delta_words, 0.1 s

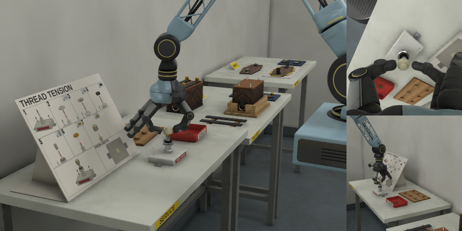R -17 486 1562, 0 100 1, -98 0 -21, 35, tips 0 -30 158, 30 123 159, 0 28 160, -30 125 157. Camera 578, 0 27 96, 100 0 0

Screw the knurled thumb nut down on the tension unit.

R right 1 near 1 tipnear 1 ccw 26 tipright 1 close 1t500499500i500502499m500500500r500500500
